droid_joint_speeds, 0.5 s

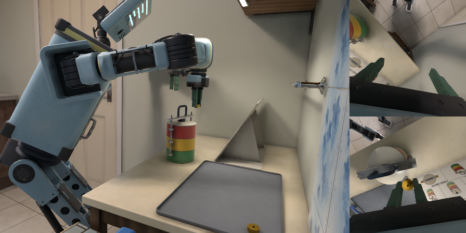R joints 130 28 -91 94 102 -95 114, 513 -113 241, 0 -1 -100, 73 68 -1, 25. L joints 144 41 -99 103 -69 94 -118, 478 191 295, 0 0 -100, 0 100 0, 110. Torso joints 403. Base. Camera 192 -1082 346, 23 96 -16, 97 -22 4

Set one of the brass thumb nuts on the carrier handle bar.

[-0.05, -0.13, -0.01, -0.04, -0.04, 0.04, 0.08, 0.99, 0.00, 0.00, 0.00, 0.00, 0.00, 0.00, 0.00, 0.00, 0.000, 0.000, 0.000, 0.000]
